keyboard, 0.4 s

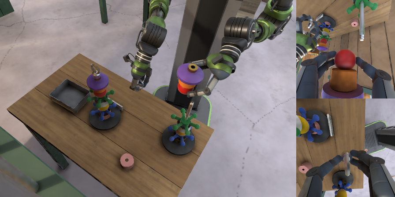R 1 718 581, -2 100 2, 55 -1 83, 19, tips 0 -18 144, 12 19 146, -12 17 145. L 153 535 441, -78 56 -27, 33 0 -94, 44, tips 0 30 145, 12 -30 147, -12 -30 146. Base. Camera 880, 4 81 58, 100 -5 0

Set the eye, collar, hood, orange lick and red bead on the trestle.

R> a42 f65 w46 k1 e9 l1 x14 L> a46 f68 w42 q6 x15
